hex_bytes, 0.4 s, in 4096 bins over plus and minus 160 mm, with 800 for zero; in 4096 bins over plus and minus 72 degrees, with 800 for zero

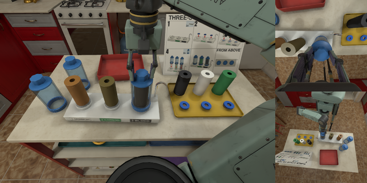R 14 259 315, 0 100 0, 100 0 -3, 50. Base. Head 13 48. Camera 472, 0 74 67, 100 0 0

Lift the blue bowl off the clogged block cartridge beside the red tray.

8037FE7FA7FA803D0F94C800800800800800
